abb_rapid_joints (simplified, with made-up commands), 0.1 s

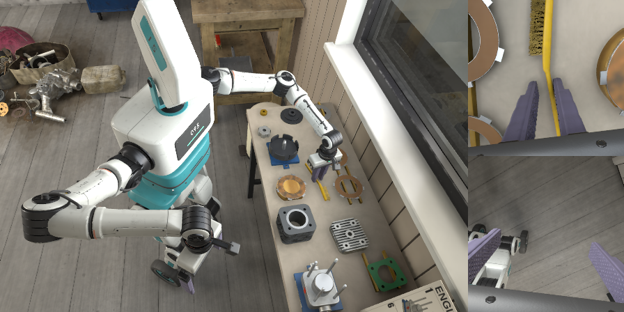R joints -15 128 26 110 -54 83 -148, 382 -335 305, 0 0 -100, 0 -100 0, 128. L joints 75 44 -90 72 83 -78 -12, 543 316 12, -1 0 -100, -66 -76 0, 22. Torso joints 389. Base. Camera 595 -574 1188, -29 55 -79, 88 48 1
T_ROB_R: MoveAbsJ [-15.3,128.1,25.8,110.4,-53.5,83.1,-148.0], v10, fine, tool0;
T_ROB_R: g_MoveTo 128.0;
T_ROB_L: MoveAbsJ [74.9,43.7,-89.5,72.3,82.5,-77.6,-11.6], v10, fine, tool0;
T_ROB_L: g_MoveTo 22.4;
Set_torso [389.0];
Set_base [0.0,0.0,0.0];

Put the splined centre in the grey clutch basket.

T_ROB_L: MoveAbsJ [74.9,43.9,-89.4,72.5,82.5,-77.4,-11.6], v10, fine, tool0;
Set_base [0.2,0.0,0.0];
